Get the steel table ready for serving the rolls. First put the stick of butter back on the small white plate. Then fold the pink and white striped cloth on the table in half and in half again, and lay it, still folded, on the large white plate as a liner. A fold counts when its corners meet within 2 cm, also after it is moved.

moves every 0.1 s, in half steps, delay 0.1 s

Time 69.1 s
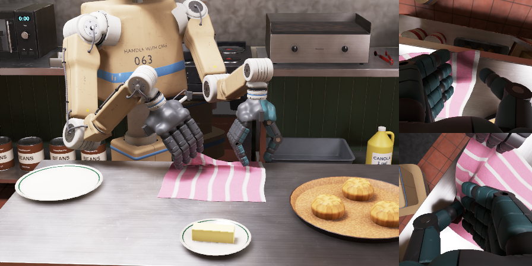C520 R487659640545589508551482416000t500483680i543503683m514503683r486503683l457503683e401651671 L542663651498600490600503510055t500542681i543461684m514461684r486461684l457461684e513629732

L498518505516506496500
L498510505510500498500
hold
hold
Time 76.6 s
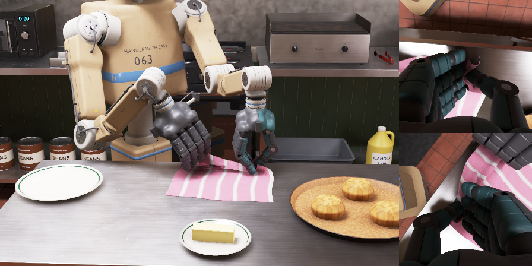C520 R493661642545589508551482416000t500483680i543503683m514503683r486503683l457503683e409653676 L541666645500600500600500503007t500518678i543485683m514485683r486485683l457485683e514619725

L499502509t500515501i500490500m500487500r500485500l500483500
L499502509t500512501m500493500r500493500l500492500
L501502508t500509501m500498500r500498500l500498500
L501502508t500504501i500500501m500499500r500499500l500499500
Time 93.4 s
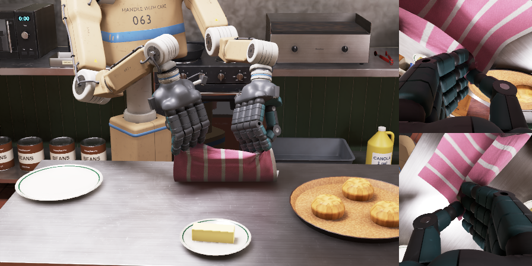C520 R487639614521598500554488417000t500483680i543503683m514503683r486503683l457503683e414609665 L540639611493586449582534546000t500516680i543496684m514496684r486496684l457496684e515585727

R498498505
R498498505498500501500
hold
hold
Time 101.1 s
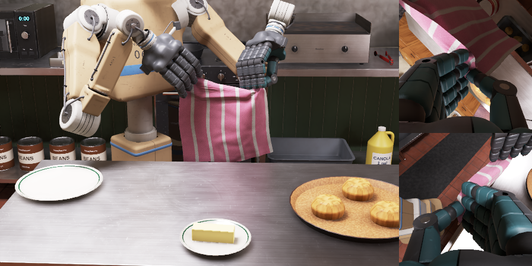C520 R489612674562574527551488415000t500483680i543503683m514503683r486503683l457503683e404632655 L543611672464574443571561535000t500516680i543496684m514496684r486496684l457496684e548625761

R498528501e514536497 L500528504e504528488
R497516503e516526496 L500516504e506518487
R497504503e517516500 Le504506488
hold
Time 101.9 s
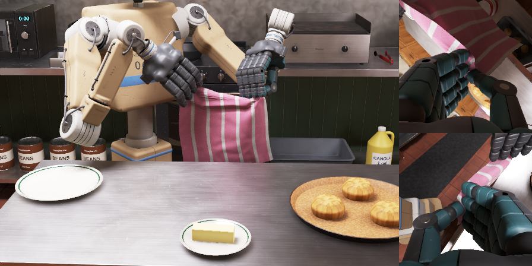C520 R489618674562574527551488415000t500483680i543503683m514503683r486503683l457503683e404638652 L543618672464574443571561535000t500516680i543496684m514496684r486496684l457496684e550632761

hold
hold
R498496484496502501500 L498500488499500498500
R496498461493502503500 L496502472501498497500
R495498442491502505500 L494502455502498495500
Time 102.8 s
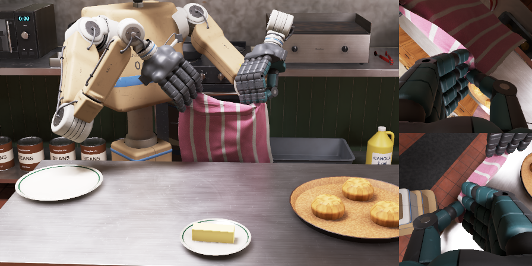C520 R488619658558579519550484415000t500483680i543503683m514503683r486503683l457503683e399631646 L542619659468577445573558538000t500516680i543496684m514496684r486496684l457496684e543630749

R497508435490502508500 L494512451507498491500
R497512437490502508500 L494518449511498489500
R498518439490502508500 L494522449513498489500
R498524439492504507500 L494526451517498487500
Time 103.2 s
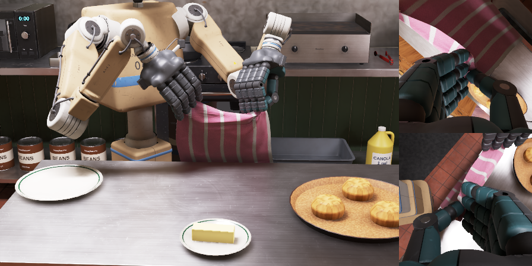C520 R487621643554583513550481415000t500483680i543503683m514503683r486503683l457503683e398627644 L541622647473582450576550541000t500516680i543496684m514496684r486496684l457496684e536625738

R499528441494504507500 L492530452518498485500
R498532443494502507500 L491534454520498484500
R497536448492502507500 L493540458521498481500
R497540452492502507500 L492542462522498479500
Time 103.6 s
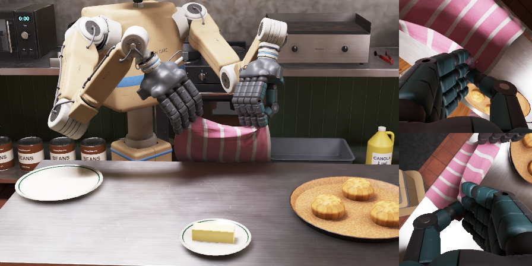C520 R487628629549587509550481416000t500483680i543503683m514503683r486503683l457503683e399628644 L540629635481591462580536548000t500516680i543496684m514496684r486496684l457496684e528616727

R498542454492502507500 L492544467520498480500
R498536462494502507500 L492538473516498481500
R500526472495502504500 L494530483513500484500
R499512487 L497514497507500491500
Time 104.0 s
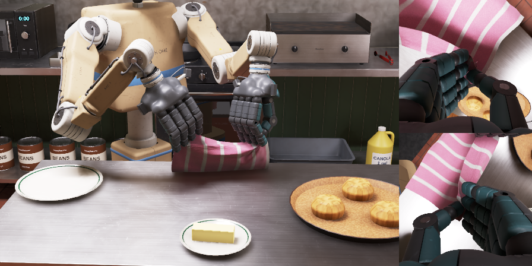C520 R486637618543590506551481416000t500483680i543503683m514503683r486503683l457503683e401630646 L539639626495597478583517554000t500516680i543496684m514496684r486496684l457496684e520606718

hold
R500496504 L498498511
hold
hold
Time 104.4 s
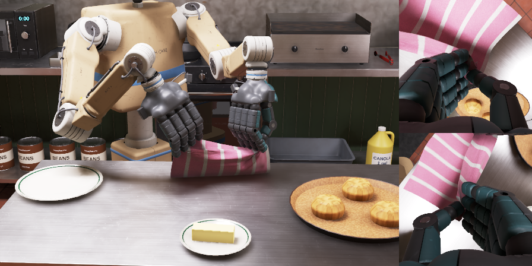C520 R486639616543590504551480416000t500483680i543503683m514503683r486503683l457503683e401631646 L539642625499598482583511555000t500516680i543496684m514496684r486496684l457496684e518603717

hold
hold
R499496503
hold
hold
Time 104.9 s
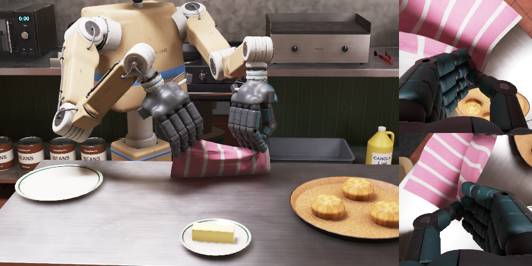C520 R486639616543590504551480416000t500483680i543503683m514503683r486503683l457503683e401631646 L539642625498598482583511555000t500516680i543496684m514496684r486496684l457496684e518603717

hold
R500502496498502501500 L497498497494502500500
R500506489497502503500 L496506489491502499500
R501510485495500504500 L497510486489500500500
R501510485494500502500 L497512486489500500500
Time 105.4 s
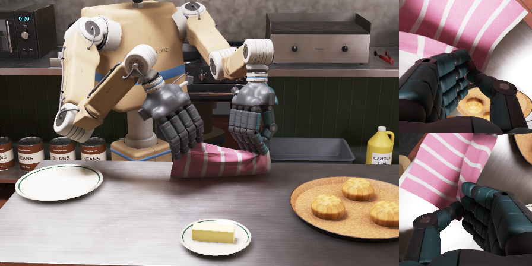C520 R487641614541591503551480416000t500483680i543503683m514503683r486503683l457503683e402631646 L539644622498598479583513554000t500516680i543496684m514496684r486496684l457496684e518603717

R501510485494502502500 L498512488489502500500
R501508485494502502500 L498510488489502500500
R501508487494502502500 L498508488489502500500
R501508487494502502500 L496504489489502500500
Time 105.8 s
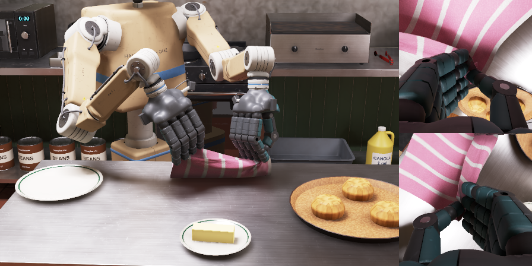C520 R487644610540592499551477417000t500483680i543503683m514503683r486503683l457503683e404632647 L539648618498596473583517553000t500516680i543496684m514496684r486496684l457496684e518604717

hold
L493490505495500498500
hold
hold
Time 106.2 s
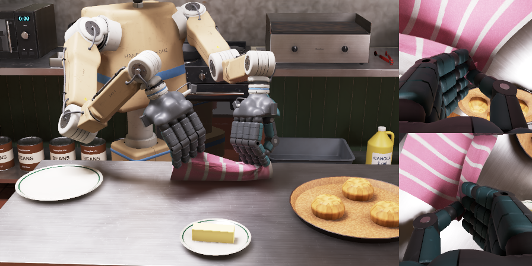C520 R487645608539592497550476417000t500483680i543503683m514503683r486503683l457503683e405633648 L540650616498596471583518553000t500516680i543496684m514496684r486496684l457496684e518604717

R499498503
hold
L494480502
R497494497 L492476495493502498500
R495492493501500497500 L489472493
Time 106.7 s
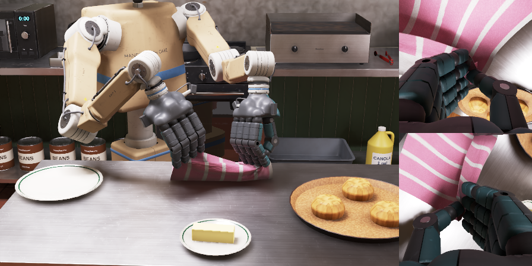C520 R487645608539592497550476417000t500483680i543503683m514503683r486503683l457503683e405633648 L540650616498596471583518553000t500516680i543496684m514496684r486496684l457496684e518604717

R494494519502500495500 L490472514500502500500
R496498551504500494500 L492478541508502499500
R498498567504498494500 L493480556510502498500
R498498567504498494500 L493478554510504498500
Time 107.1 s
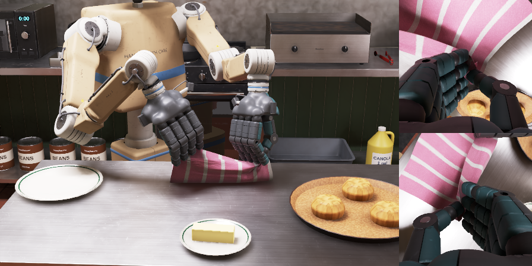C520 R486644614542591499550477416000t500483680i543503683m514503683r486503683l457503683e402634648 L539650620497597477583515554000t500516680i543496684m514496684r486496684l457496684e518603717

R499504565504500494500 L494480547510504498500
R498512563507500495500 L495486544510502498500
R497520561507498495500 L495498544510502498500
R499524558507496497500 L494510547511502500500
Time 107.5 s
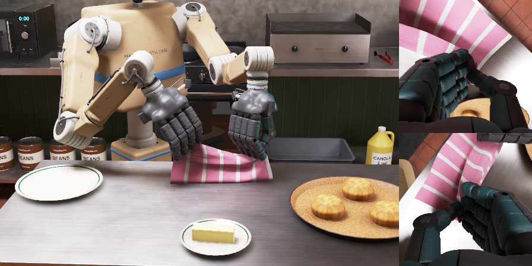C520 R486646628546589503549477416000t500483680i543503683m514503683r486503683l457503683e399640654 L539650631497599488583509555000t500516680i543496684m514496684r486496684l457496684e518608718

R498528556507498497500 L494520547511502500500
R499528554507498497500 L498526546511502500500
R498526546508498499500 L496526540509502501500
R498520533506498500500 L496522534508500499500
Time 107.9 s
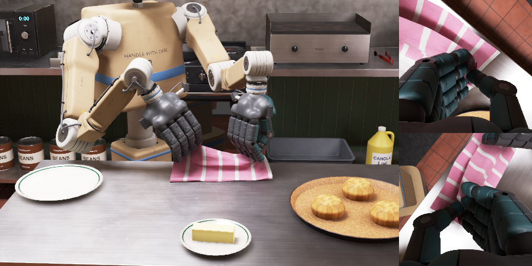C520 R486653639547588508550481416000t500483680i543503683m514503683r486503683l457503683e398648662 L539655640496600496583505555000t500516680i543496684m514496684r486496684l457496684e517615721

R499510520 L497512520
hold
L498500507
hold
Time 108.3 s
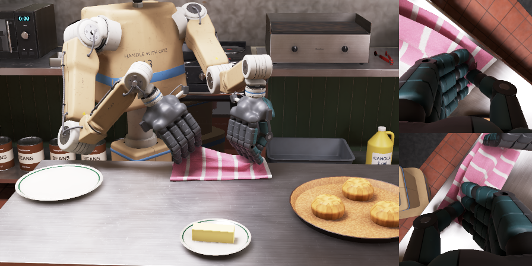C520 R486655643547587510551482416000t500483680i543503683m514503683r486503683l457503683e398651666 L538657643497600498583503556000t500516680i543496684m514496684r486496684l457496684e516618722

L498500507501502502500
hold
hold
hold
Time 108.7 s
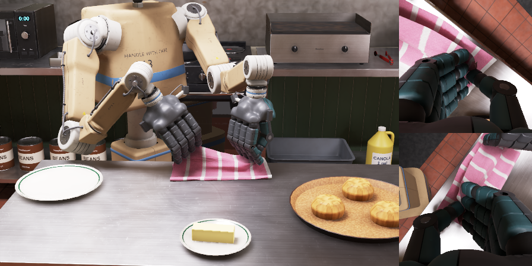C520 R486655642547587510551482416000t500483680i543503683m514503683r486503683l457503683e399651666 L539658643496600499583504555000t500516680i543496684m514496684r486496684l457496684e517617722

hold
R501488485498502501500 L496490491496500500500
R500478466496502501500 L497480475493500498500
R499474451492502501500 L497474463490500497500
R501472446490502502500 L495474459489500498500
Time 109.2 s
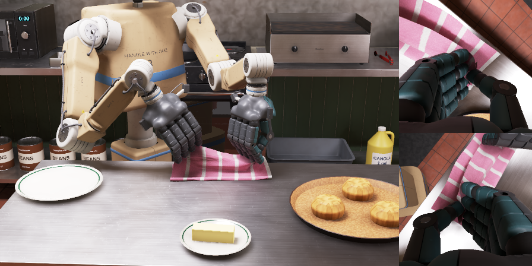C520 R486652637547588508550481416000t500483680i543503683m514503683r486503683l457503683e398648662 L539655639497600496583505555000t500516680i543496684m514496684r486496684l457496684e517614721

R500472444493502503500 L495474459487500499500
R500474442493502503500 L497474458485502499500
R501478440491502505500 L497478458482502498500
R500484438491502505500 L494482457480500499500
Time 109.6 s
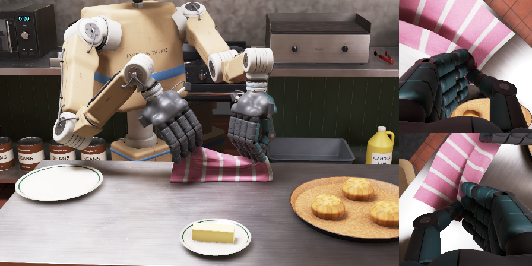C520 R486647623545589503550478416000t500483680i543503683m514503683r486503683l457503683e399641654 L539650627498599486583510554000t500516680i543496684m514496684r486496684l457496684e518605717

R500488438493502505500 L493488460478500500500
R499490441494502507500 L494490466480502499500
R499492451 L495494474483502500500
R499494468495502504500 L495496487487500501500
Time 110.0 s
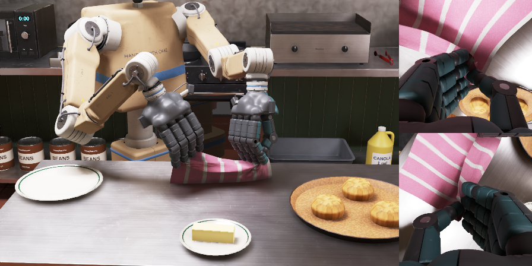C520 R487645609540592499551477417000t500483680i543503683m514503683r486503683l457503683e402634648 L538648615498596474584516553000t500516680i543496684m514496684r486496684l457496684e517600715

R498498501498502501500 L493494511496500500500
R500500534500500496500 L492490535504502499500
R499504554500500494500 L491488550510502498500
R500506562502500495500 L491482550510502498500
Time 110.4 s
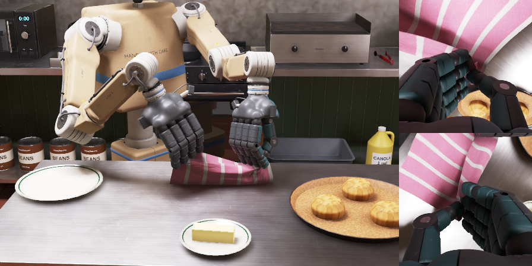C520 R486646611541591499550476417000t500483680i543503683m514503683r486503683l457503683e402633648 L539651618497597477583515554000t500516680i543496684m514496684r486496684l457496684e517600715

R500512562504500494500 L492484548510504498500
R500520558506498493500 L494490545510504498500
R499528554509498495500 L495500544509504496500
R499532554509498495500 L496512546509502496500
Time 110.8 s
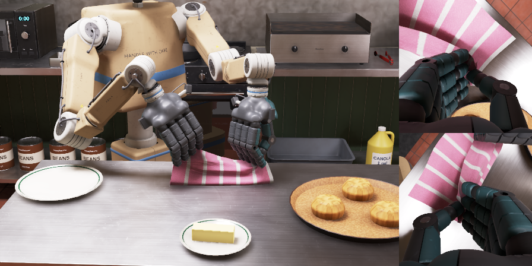C520 R487650624545589501550477416000t500483680i543503683m514503683r486503683l457503683e399641654 L539655629497600491583508555000t500516680i543496684m514496684r486496684l457496684e518604717

R499530549507498495500 L497518548509502496500
R501524547507498497500 L499520549507502497500
R500516539506498498500 L499512543504502499500
R501510530504498499500 L500502534502502499500
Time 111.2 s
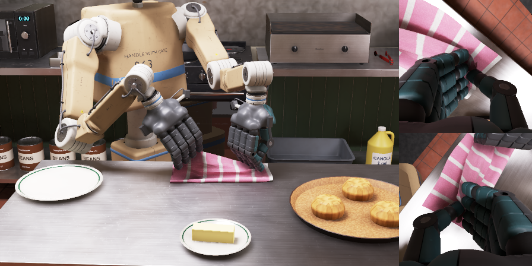C520 R487656634547588507550480416000t500483680i543503683m514503683r486503683l457503683e398648662 L539662640498600500583502556000t500516680i543496684m514496684r486496684l457496684e516613720

R499502515 L499496520
R498498507503500501500
hold
hold
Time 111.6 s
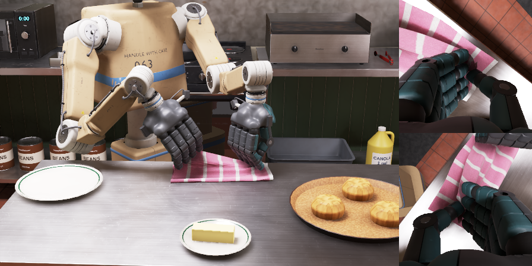C520 R487657637547588509550481416000t500483680i543503683m514503683r486503683l457503683e398650664 L539662642498600500583502555000t500516680i543496684m514496684r486496684l457496684e516617722

R499498503
hold
L499498509
hold
hold
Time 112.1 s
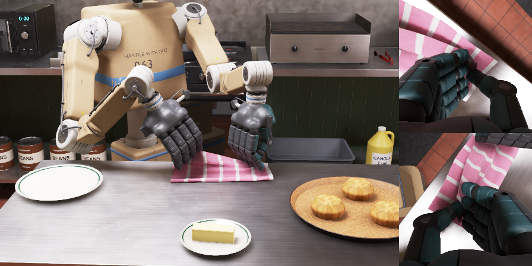C520 R487657636547588509550481416000t500483680i543503683m514503683r486503683l457503683e398650664 L539662642498600500583502555000t500516680i543496684m514496684r486496684l457496684e516617722

hold
L499504513499500498500
L501510519500500496500
L501514519
L499512515
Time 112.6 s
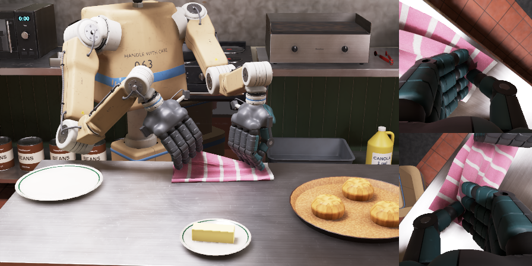C520 R487657636547588509550481416000t500483680i543503683m514503683r486503683l457503683e398650664 L540663644499600500583500556000t500516680i543496684m514496684r486496684l457496684e515619723

L497514510
L498514505
hold
L498504507
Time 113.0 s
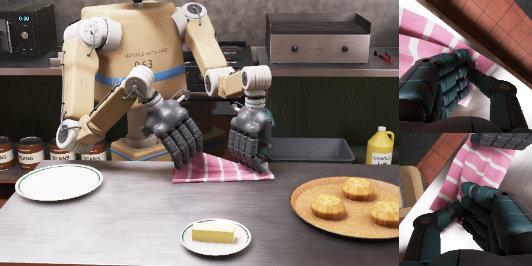C520 R487657636547588509550481416000t500483680i543503683m514503683r486503683l457503683e398650664 L540666645500600500583500556000t500516680i543496684m514496684r486496684l457496684e515621723

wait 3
L501504508t500481490i500506496m500506496r500507496l500506496
L504504509t500498496i500491499m500491499r500491499l500491499
L504504511t500516499i500475500m500475500r500475500l500475500
L504502511t500525501i500478500m500478500r500478500l500478500
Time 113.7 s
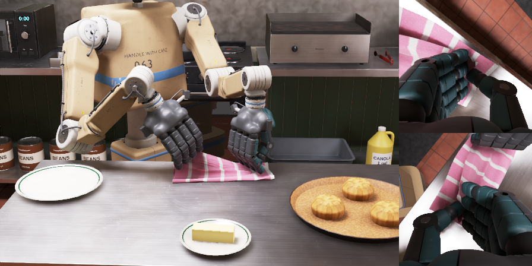C520 R487657636547588509550481416000t500483680i543503683m514503683r486503683l457503683e398650664 L540666645499600500583500556000t500515679i543494683m514494683r486494683l457494683e515621724

L504502509t500526502i500483500m500481500r500480500l500480500
L502502510t500517501i500485500m500484500r500478499l500478499
L502502510t500511501m500489501r500480500l500480500
L504502509t500508501r500488501l500482500
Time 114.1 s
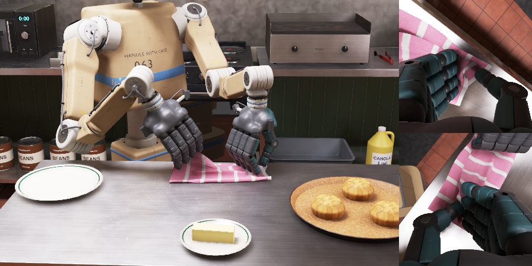C520 R487657636547588509550481416000t500483680i543503683m514503683r486503683l457503683e398650664 L541666646500600500583500556038t500534680i543470683m514470683r486470683l457470683e515622724

L504502511t500507501
L504502511r500497500
L502502512t500502500i500500501m500500501r500497500l500493500
L502502510t500495499i500502500m500502500r500501500l500499500
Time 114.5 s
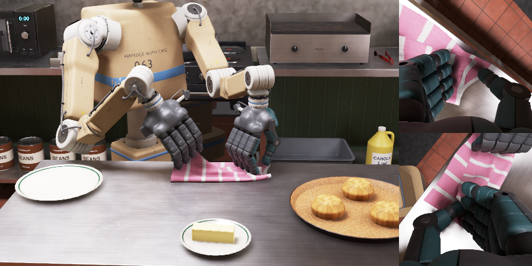C520 R487657636547588509550481416000t500483680i543503683m514503683r486503683l457503683e398650664 L543666646500600500583500555053t500539680i543461683m514461683r486461683l457461683e516622725

L504502509t500490498i500504500m500504500r500504500l500503500
L504502511t500485497i500506499m500506499r500506499l500506499
L502502512i500506499m500506499r500506499
L502502510t500493499l500504500
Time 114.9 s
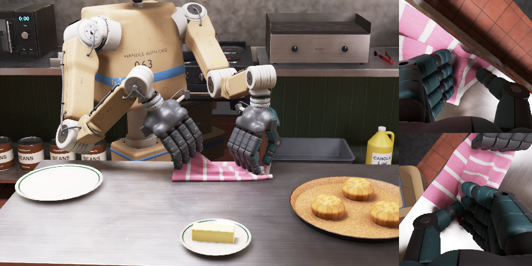C520 R487657636547588509550481416000t500483680i543503683m514503683r486503683l457503683e398650664 L544666647500600500583500555044t500533679i543463683m514463683r486463683l457463683e517622725

L502500510t500510502i500499501m500499501r500499501l500499501
L504500509
L504500509r500497501l500497501
L504502509
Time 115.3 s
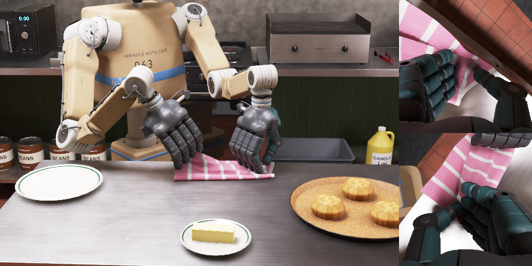C520 R487657636547588509550481416000t500483680i543503683m514503683r486503683l457503683e398650664 L545666648500600500583500555042t500532679i543465683m514465683r486465683l457465683e517623726

L502502510
L502502510
L502502510t500502500r500499500l500499500
L501500508
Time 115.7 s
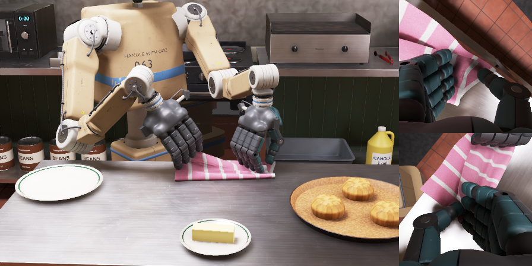C520 R487657636547588509550481416000t500483680i543503683m514503683r486503683l457503683e398650664 L546666649500600500583500555048t500538680i543464684m514464684r486464684l457464684e518623726

L500490506497500499500t500502501
L500478506494500500500t500502501
L498464505484502502500t500501500
L498460507477502502500r500500499l500500499
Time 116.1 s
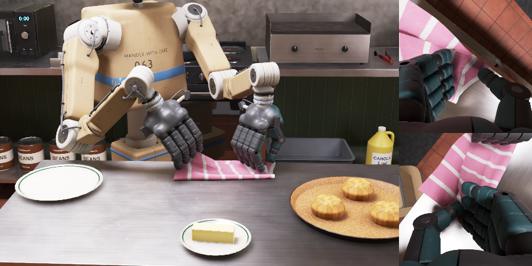C520 R487657636547588509550481416000t500483680i543503683m514503683r486503683l457503683e398650664 L547664649500600498583502556050t500540680i543464684m514464684r486464684l457464684e518624727

L498474507484502502500r500501500l500501500
Lr500501500l500501500
L498498501500500500500r500500501l500500501
Lr500499500l500499500
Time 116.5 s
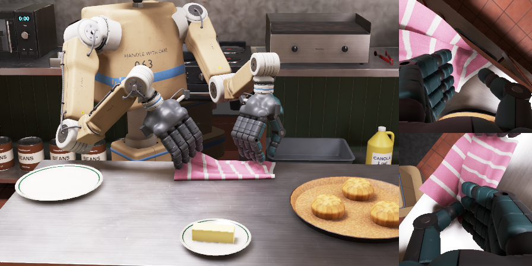C520 R487657637547588509550481416000t500483680i543503683m514503683r486503683l457503683e398650664 L547658649498599486584509554050t500540680i543464684m514464684r486464684l457464684e519629730

L498498505r500499500l500499500
Lr500500499l500500499
R500498504 L498500505
Re519494504 Le512472491
